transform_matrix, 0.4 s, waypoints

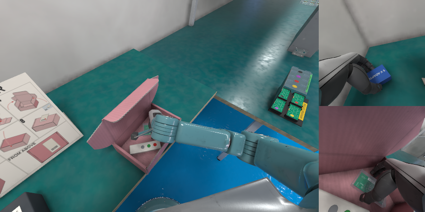R 438 -63 21, 5 12 -99, 98 -19 3, 67, tips 15 5 125, 21 88 125, 4 88 126. L 333 781 18, 30 -9 -95, -38 -93 -3, 45, tips 15 -16 124, 21 -76 126, 4 -76 125. Base. Head -14 52. Camera 145 -19 547, 60 -15 -78, -25 -97 0
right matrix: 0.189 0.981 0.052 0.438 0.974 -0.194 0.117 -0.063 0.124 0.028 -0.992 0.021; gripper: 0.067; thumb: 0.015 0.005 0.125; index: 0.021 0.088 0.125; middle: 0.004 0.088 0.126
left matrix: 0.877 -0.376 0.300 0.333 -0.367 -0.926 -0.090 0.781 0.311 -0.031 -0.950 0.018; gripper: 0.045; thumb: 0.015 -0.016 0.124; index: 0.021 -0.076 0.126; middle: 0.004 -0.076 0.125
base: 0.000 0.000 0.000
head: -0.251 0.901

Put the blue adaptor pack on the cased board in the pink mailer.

right matrix: -0.110 0.993 0.047 0.436 0.991 0.106 0.078 -0.108 0.072 0.055 -0.996 0.113; thumb: 0.015 0.006 0.125; index: 0.021 0.087 0.125; middle: 0.004 0.087 0.126
left matrix: 0.792 -0.579 0.193 0.282 -0.571 -0.815 -0.104 0.724 0.218 -0.028 -0.976 0.109; gripper: 0.030; thumb: 0.016 -0.030 0.122; index: 0.021 -0.066 0.124; middle: 0.004 -0.071 0.124
